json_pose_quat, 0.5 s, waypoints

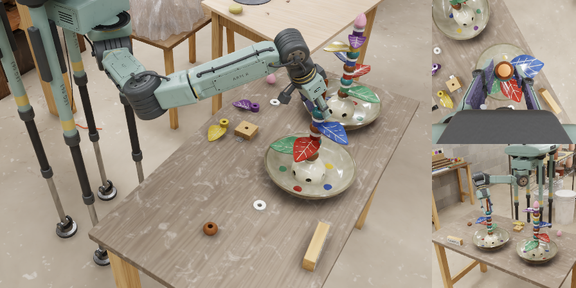R 864 113 263, 24 43 -87, 87 -50 0, 41. Base. Camera 1155 -851 998, -40 63 -67, 84 55 0
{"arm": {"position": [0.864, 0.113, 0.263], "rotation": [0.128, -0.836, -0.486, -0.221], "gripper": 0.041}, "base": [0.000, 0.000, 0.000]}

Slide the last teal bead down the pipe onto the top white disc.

{"arm": {"rotation": [0.127, -0.838, -0.483, -0.220], "gripper": 0.056}}
